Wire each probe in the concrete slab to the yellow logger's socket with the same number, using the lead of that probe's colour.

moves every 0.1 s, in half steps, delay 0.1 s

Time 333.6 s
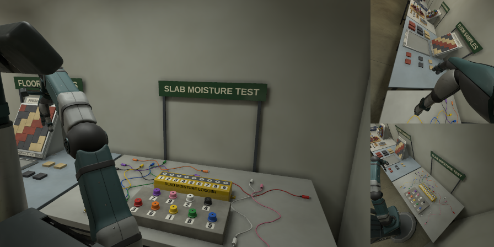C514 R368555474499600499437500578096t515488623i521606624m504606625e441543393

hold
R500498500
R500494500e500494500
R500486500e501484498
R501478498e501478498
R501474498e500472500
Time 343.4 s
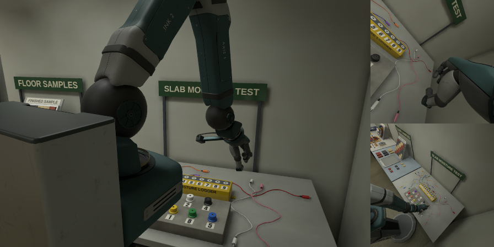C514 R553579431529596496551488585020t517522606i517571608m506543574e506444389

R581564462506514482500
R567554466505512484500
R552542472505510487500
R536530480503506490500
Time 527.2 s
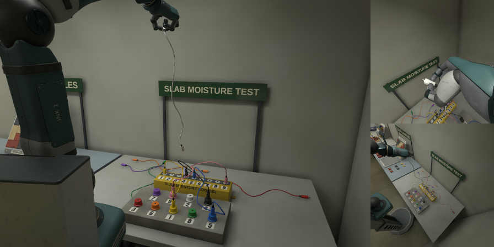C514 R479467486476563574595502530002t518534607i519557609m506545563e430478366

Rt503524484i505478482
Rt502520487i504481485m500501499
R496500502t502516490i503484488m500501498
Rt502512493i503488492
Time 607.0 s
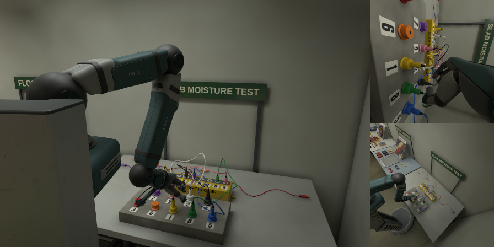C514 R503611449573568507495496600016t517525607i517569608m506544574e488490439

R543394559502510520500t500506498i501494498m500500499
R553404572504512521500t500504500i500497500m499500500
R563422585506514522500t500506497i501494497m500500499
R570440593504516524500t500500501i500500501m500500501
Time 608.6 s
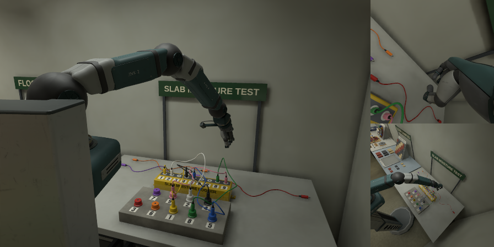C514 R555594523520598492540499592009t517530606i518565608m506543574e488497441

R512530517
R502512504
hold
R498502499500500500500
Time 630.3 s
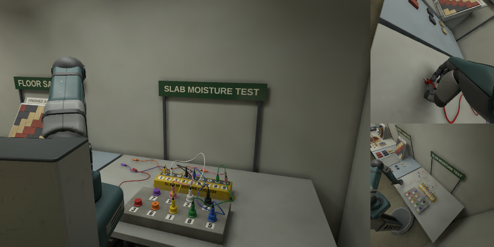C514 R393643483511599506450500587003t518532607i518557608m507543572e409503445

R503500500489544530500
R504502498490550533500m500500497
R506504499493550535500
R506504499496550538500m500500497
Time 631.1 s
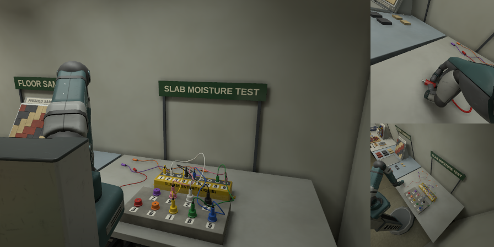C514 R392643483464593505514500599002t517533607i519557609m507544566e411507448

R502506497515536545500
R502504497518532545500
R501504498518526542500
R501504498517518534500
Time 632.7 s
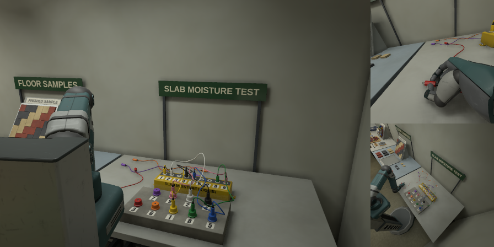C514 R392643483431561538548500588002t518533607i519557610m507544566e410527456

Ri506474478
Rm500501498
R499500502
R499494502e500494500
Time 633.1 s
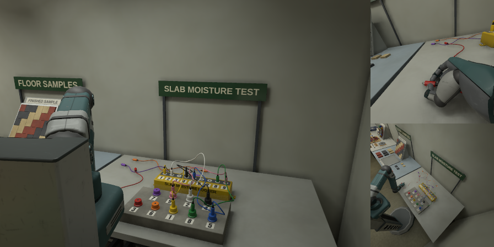C514 R392643483431561538548500588002t518534607i519556610m507545563e410527456

R500482500e500482500
R500466500e500466500
R500454500e501454498
R500450500e501450498
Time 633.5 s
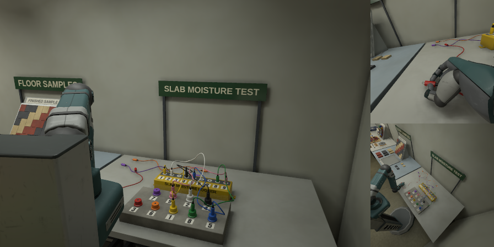C514 R391639483431561538548500588002t518534608i518557610m507545563e410523455

R500452500e501452498
R500458500e500458500
R500460500e500462500
R500460500e500460500
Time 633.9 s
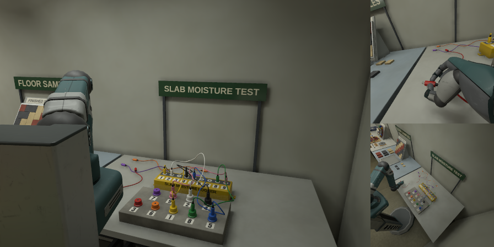C514 R391629483431561538548500588002t518534608i518557610m507545563e410512455

R500464500e500464500
R500468500e500468500
R500468500e500468500
R500466500e500466500
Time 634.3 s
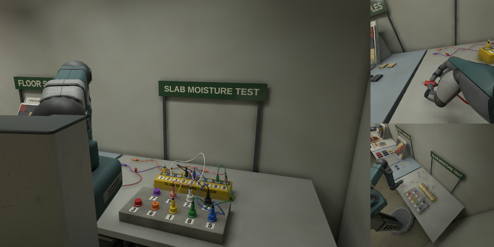C514 R391621483431561538548500588002t518534608i518557610m507545563e410505455

R500464500e500466500
R502466501e502466501
R502468501e500468503
R500474500e499474504
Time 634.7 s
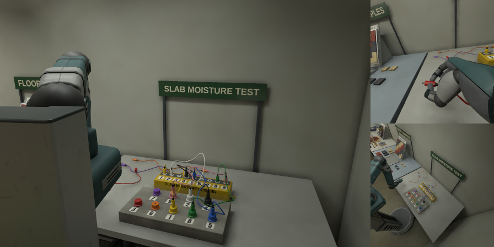C514 R391613483431561538548500588002t518534608i518557610m507545563e410497455

R501486498
hold
R500500500
hold
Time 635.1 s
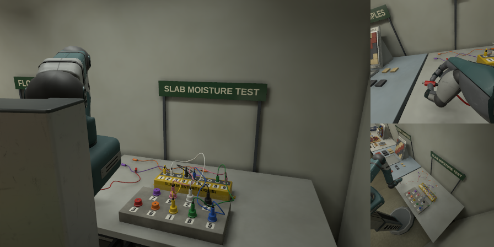C514 R392610483431561538548500588002t518534608i518557610m507545563e410494456

hold
R502466501
R502430504
R504400508500502500500
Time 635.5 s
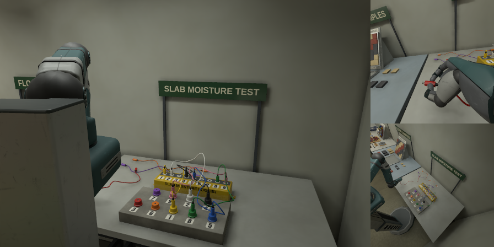C514 R392605484431561538548500588002t518534608i518557610m507545563e410491455

R506384515
R510378523500504500500
R511378531500504500500
R513378535500506500500
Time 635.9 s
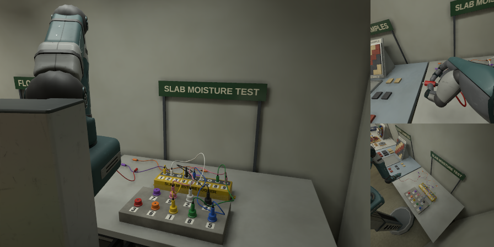C514 R393581488432562540550500586002t518534608i518556610m507545563e415466445

R513378538
R512380540502502494500
R509378540503498487500
R503378538504492482500
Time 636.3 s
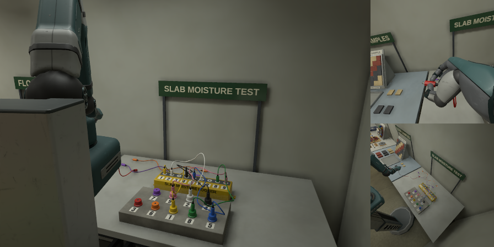C514 R396555496434563541552498585002t518534608i518556610m507545563e423443424

R494378536504488475500
R484380536505482471500
R476386537506478469500
R468406538506476467500
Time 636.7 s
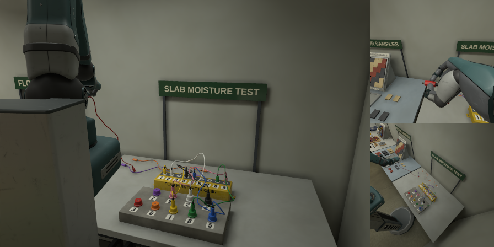C514 R393526505444575537538484591002t518534608i518556610m507545563e429431398

R465434538507474465500
R475470531507476465500
R496502518507478465500
R529530495508482463500
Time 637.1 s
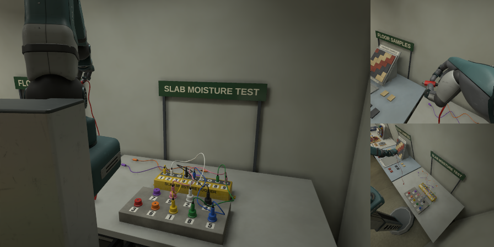C514 R389518511457585532518474595002t518534608i518556610m507545563e429431397

R558548474508484461500
R576558461506486459500
R586562455506490459500
R589564455505490461500
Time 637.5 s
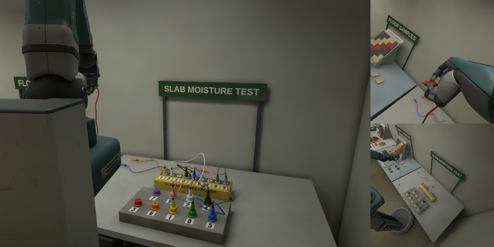C514 R403529505480592533498466594002t518534608i518556610m507545563e430431398

R591566455501492460500
R593564453498492460500
R590564453495492461500
R587564454484492462500
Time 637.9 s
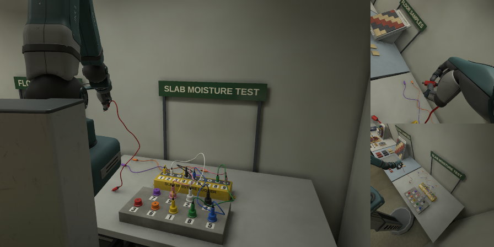C514 R422543495505594534482467593002t518534608i518556610m507545563e433431399

R584566451474490465500
R576570448467488467500
R567574443464486472500
R560578440460486476500
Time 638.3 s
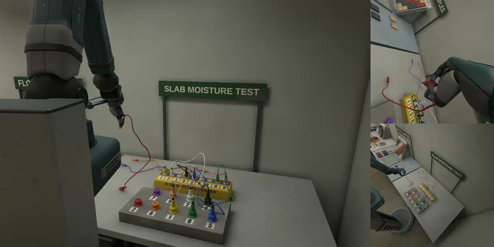C514 R440558484527595517469492595002t518534608i518556610m507545563e436432404

R555580436462486480500
R551586435467484484500
R547594437474484485500
R538604448491484485500
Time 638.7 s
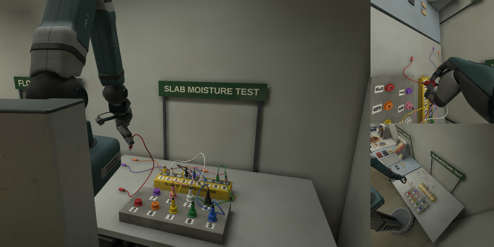C514 R452579468541591496458523588002t518534608i518556610m507545563e442439419

R527612463510484485500
R516612477530490485500
R507606488544496486500
R502594491547498489500
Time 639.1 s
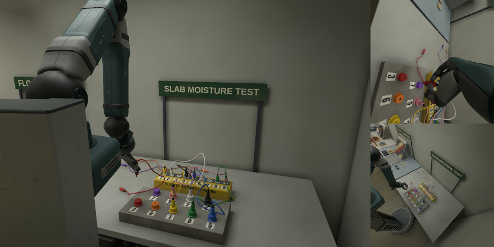C514 R456600463550586511454516587002t518534608i518556610m507545563e447456438

R499584494543500491500
R500570497531500493500
R498556499518500496500
R497534500
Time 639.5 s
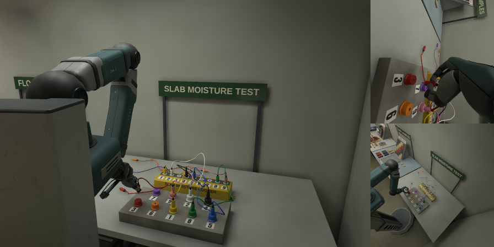C514 R457616463555577532454496589002t518534608i518556610m507545563e451491457

hold
hold
hold
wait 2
R500500503
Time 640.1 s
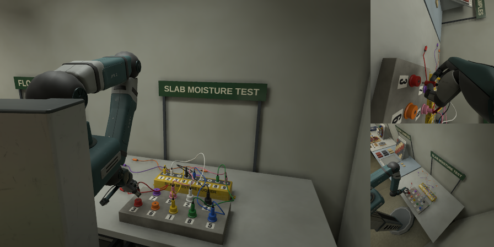C514 R456619463555577534454494588002t518534608i518556610m507545563e451498459

hold
hold
hold
R498502499500498497500
R495506496500496497500
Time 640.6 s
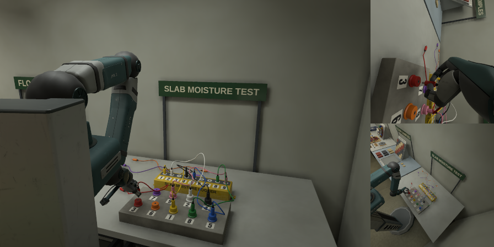C514 R456619463555577534453494588002t518534608i518556610m507545563e451498459

R495510496
R498510499
R500510500
R500510500
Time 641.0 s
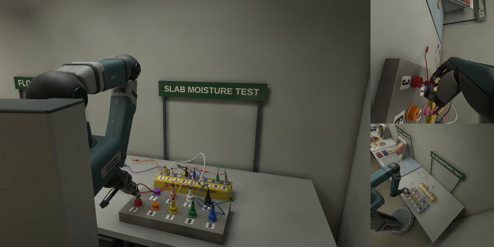C514 R456621463555576535452495588002t518534608i518556610m507545563e451500459

R500508500
R500506500
hold
hold
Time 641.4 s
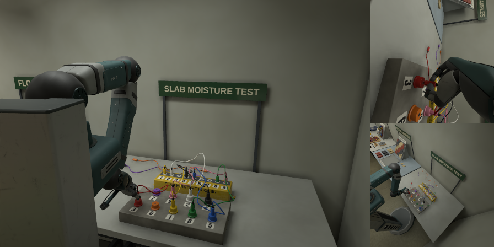C514 R456623463555576535452495588002t518534608i518557610m507545563e451502460

hold
R501506498
R502510497
R501512496498500499500
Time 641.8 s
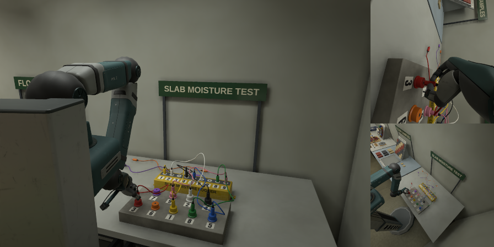C514 R456623463555576535452495588002t517534607i518557610m507545563e451502460

R501510496
R501510496
R501512496
hold
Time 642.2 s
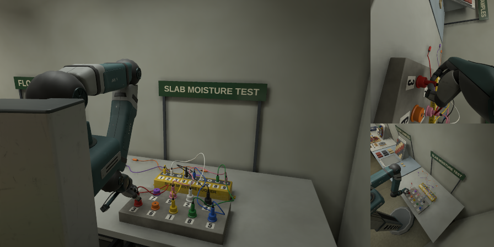C514 R456625462555576535452495588002t517535607i518557610m507545563e451504460

hold
R501502498
R500500500t504521487i505478484
Rt501508496i502491495
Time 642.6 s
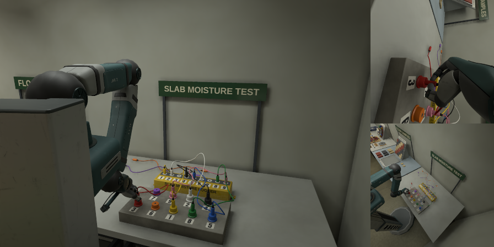C514 R456625463555576534452495588002t517535607i518557610m507545563e451504460

R500500500501500498500t500499500i500501500
Rt500497500i500503500
R500500500500500500500t500494501i499506500
R502500501t499488500i498515498m500499505
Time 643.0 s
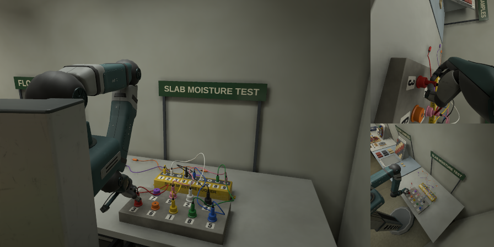C514 R456625462556575535452495587004t517533607i518559610m507545563e451505460

Rt500491500i498512497m500498507
Rt500496499i499506498m500499508
R496496499500498500500t501501499m499500506
R474478495500492500500i500498500m499500506
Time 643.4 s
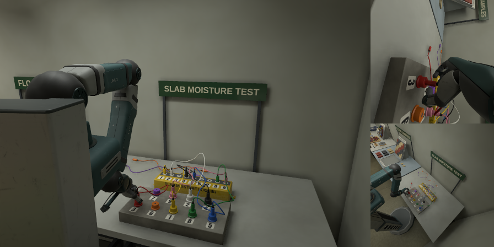C514 R456624462555576535451495587018t517524607i517570608m507544570e451504460

R453458491500486500500m499500506
R457436499506490502500m500500503
R474422517514498508500m501500500
R489414543526506515500m500500499
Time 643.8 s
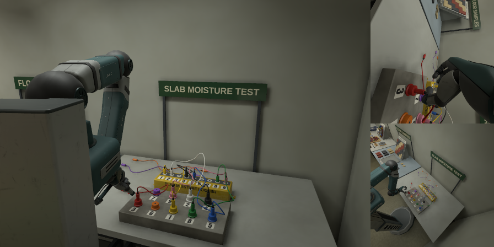C514 R448614462552575541446492584016t517525606i517569608m506543575e444497460

R497414562534512522500t500499500i500501499m500500499
R496420576539514528500i500501500
R495430585540514534500
R492446588534514542500
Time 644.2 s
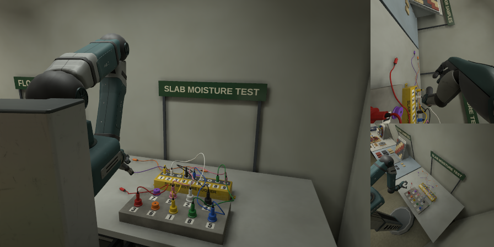C514 R446596477543572555458463582017t517524606i517570608m506543574e442484456

R489466588525514550500
R487494581514514557500
R486518570502514560500
R485542554489516560500
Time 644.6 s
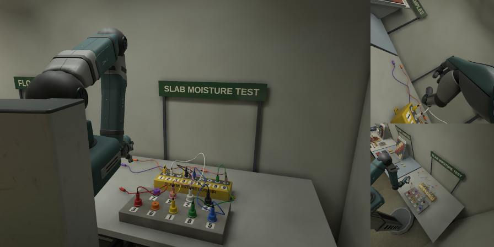C514 R443591495520576562486440579018t517524606i517570608m506543574e441480455

R484558540479518560500
R483572528472520555500
R485580519468520551500
R487586510466524547500
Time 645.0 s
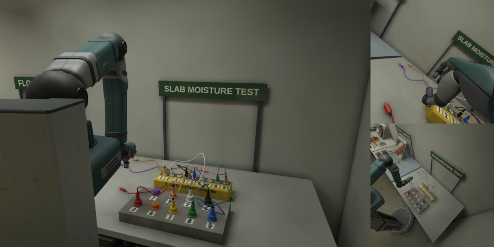C514 R439605503493588547520455587018t517524606i517570608m506543574e441483456

R489588504465526544500
R492584501469524537500
R493576499472522529500
R494564498478518521500
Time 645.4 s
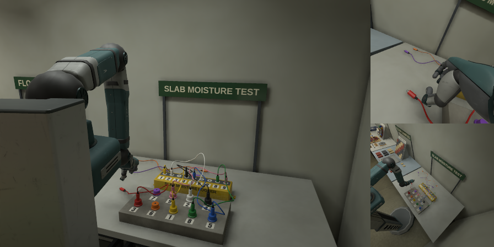C514 R435624503472592528545487588018t517524606i517570608m506543574e440492459

R497550498483514515500
R501528498
hold
R503498500500500500500
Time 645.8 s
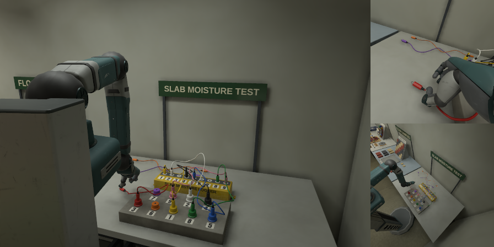C514 R434633502465591521553500585018t517524606i517570608m506543574e440498460

hold
R497502500
R481514511500496500500
R465524518500492500500
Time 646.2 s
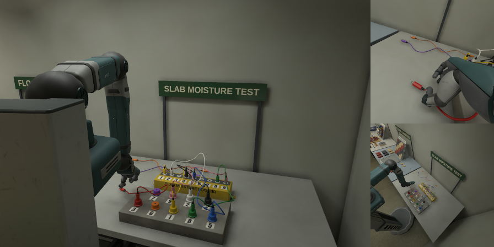C514 R434633503465591521553500585018t517524606i517570608m506543574e440498460

R465534518500492500500
R475536513502494501500
R487532507
R496522502t500505500i500495500
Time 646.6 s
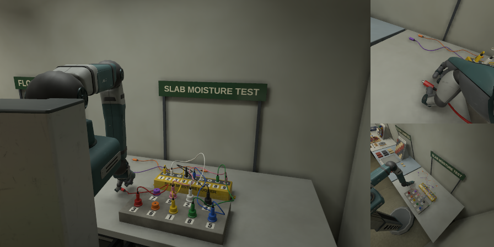C514 R427641506464591520548500587018t517524606i517570608m506543574e435505461

R499512502
Ri500495500
Ri501495500
Ri501495500
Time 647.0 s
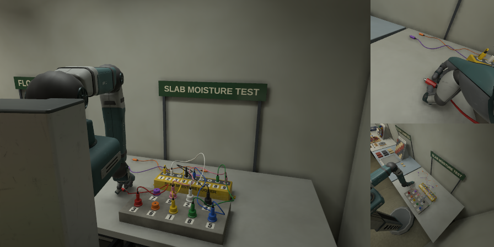C514 R427643506463591520548500588011t517529606i517565608m506543574e435509462

Rt501501500i501495499
Rt500502500i500495499
Rt500503500i500495500
Rt500504500i500495500
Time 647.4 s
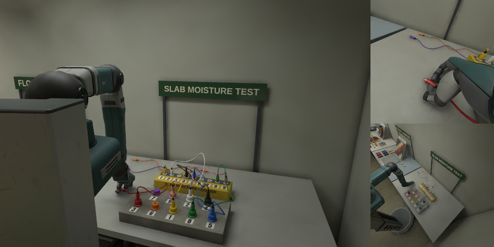C514 R427643506463591520548500587006t518531606i518560607m506543574e435509462

Rt500504500i500495500
Rt500501500i500499500
Rt500501498i500498498m500500499
R500500500502502501500t501502498i501497498m500500497
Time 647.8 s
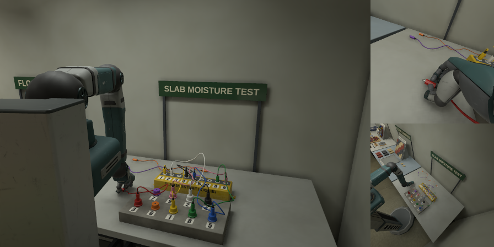C514 R427643506463591520548500587003t517533607i518557609m506543574e435509462

R500500497509514512500t501503498i501496498
R501502496517526526500m500500497
R501504496526532535500m500500497
R501506496532532537500t500502499m500500497
